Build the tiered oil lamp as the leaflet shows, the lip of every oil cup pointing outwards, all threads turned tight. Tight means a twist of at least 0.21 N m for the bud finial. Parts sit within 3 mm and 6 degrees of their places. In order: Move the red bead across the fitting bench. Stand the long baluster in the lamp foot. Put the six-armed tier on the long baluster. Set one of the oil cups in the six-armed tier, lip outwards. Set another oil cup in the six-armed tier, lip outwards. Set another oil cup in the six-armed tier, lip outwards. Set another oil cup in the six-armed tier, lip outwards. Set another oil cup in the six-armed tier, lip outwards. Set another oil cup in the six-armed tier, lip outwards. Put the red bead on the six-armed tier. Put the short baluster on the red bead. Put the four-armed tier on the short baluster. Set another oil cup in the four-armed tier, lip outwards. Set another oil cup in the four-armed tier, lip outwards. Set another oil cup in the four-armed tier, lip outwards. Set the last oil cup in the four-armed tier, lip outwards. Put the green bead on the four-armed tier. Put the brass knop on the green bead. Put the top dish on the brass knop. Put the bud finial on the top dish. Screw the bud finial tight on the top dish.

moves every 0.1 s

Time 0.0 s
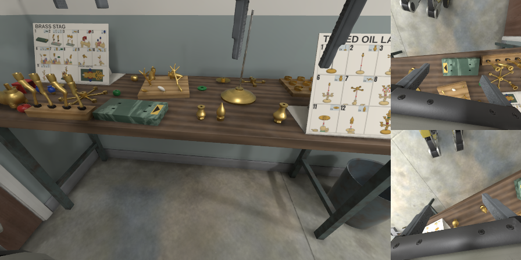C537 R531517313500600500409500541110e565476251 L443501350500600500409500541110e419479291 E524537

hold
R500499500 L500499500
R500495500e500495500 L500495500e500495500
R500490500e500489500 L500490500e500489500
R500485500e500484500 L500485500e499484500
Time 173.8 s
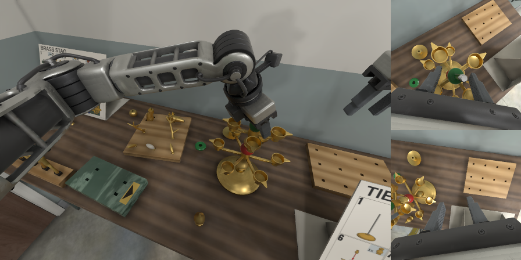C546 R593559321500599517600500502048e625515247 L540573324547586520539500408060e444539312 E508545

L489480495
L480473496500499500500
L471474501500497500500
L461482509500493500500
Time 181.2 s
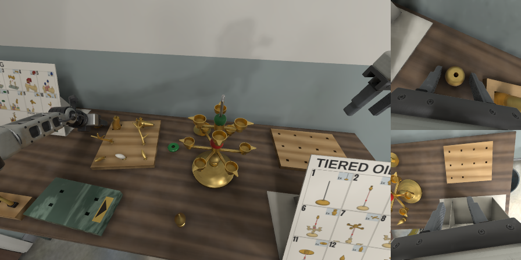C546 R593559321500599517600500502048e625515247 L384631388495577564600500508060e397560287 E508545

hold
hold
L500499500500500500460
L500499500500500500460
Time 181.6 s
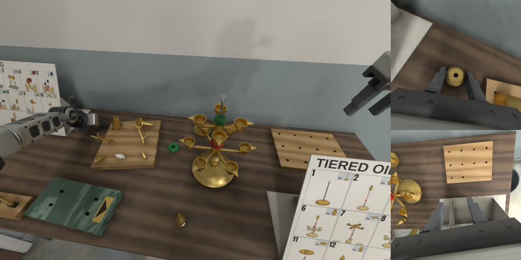C546 R593559321500599517600500502048e625515247 L384631388495577564600500508039e398560288 E508545

L500500500500499500460
L500500500500500500490
L500492497500500500490
L501479491500500500490
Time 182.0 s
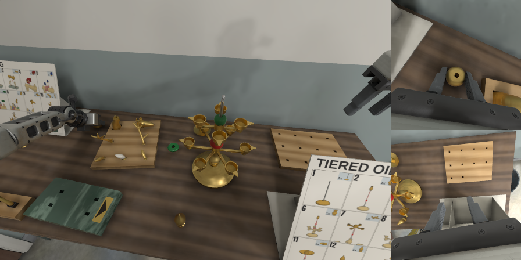C546 R593559321500599517600500502048e625515247 L385629387495577564600500508039e396560286 E508545

L500466488
L501462487
L501459491
L500455496
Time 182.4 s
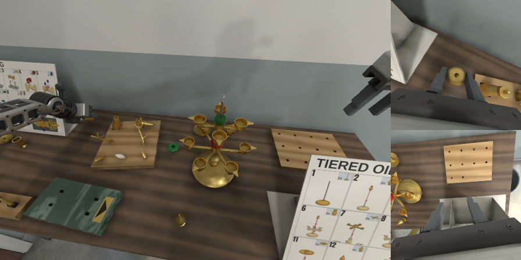C546 R593559321500599517600500502048e625515247 L385613382494577564600500508039e386551279 E508545

L509451495500502500500
L526451488500506499500
L541457482500510500500
L550465477500512500500
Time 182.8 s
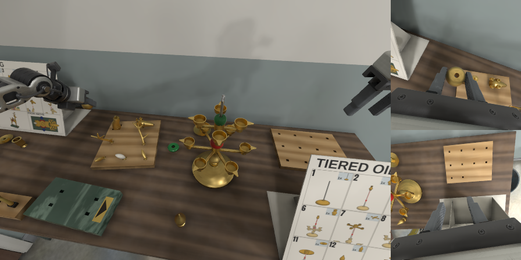C546 R593559321500599517600500502048e625515247 L397593377501577564600501498039e381543273 E508545

L555470475500513499500
L557474474500514500500
L558475473500514500500
L559475473500514499500e499492500
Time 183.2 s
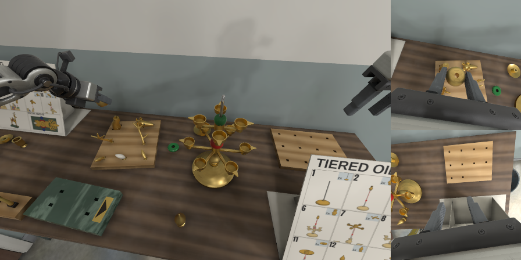C546 R593559321500599517600500502048e625515247 L422582365514577563598501478039e378539268 E508545

L559476473500514499500
L558476473500514500500
L558476473500514500500
L559476472500514499500
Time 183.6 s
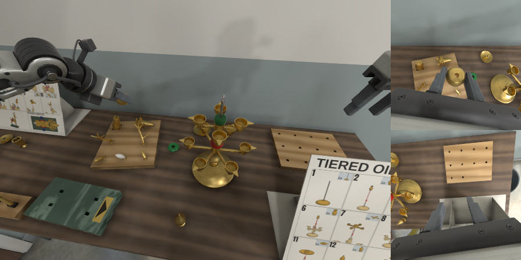C546 R593559321500599517600500502048e625515247 L447572353526577559591501459039e379538272 E508545

L559475472500514499500
L558476472500514500500
L557476473500514500500e519496529
L557476473500514500500
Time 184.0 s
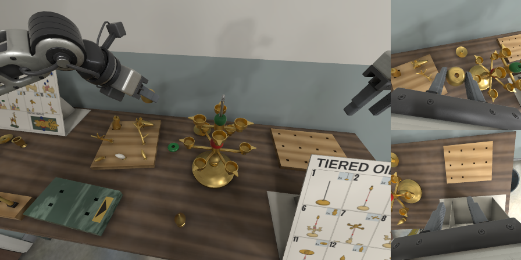C546 R593559321500599517600500502048e625515247 L472561341538577552581500441039e386537283 E508545

L557476472500514500500
L557476471500514499500
L556476472500514499500
L555476472500513500500
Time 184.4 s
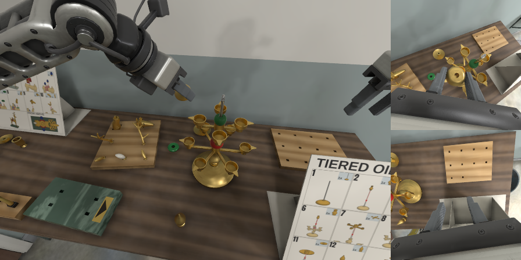C546 R593559321500599517600500502048e625515247 L497551329548577543567500425039e401534298 E508545

Re500500500 L550479475500512500500e540484526
L540483480500509500500
L525488487500506499500
L510495494500503499500
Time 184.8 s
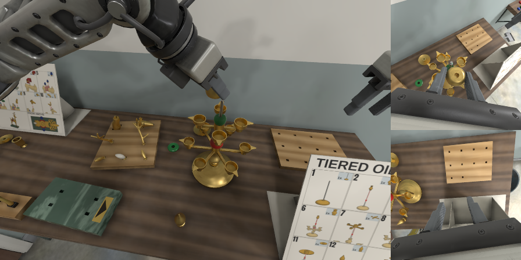C546 R593559321500599517600500502048e625515247 L512545322553577537557500418039e415529306 E508545

hold
hold
hold
L507502511
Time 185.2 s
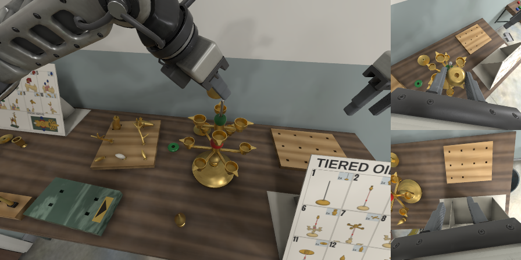C546 R593559321500599517600500502048e625515247 L512545322553576537557500418039e416529306 E508545

L513506520
L514509521
L511509516
L506510508
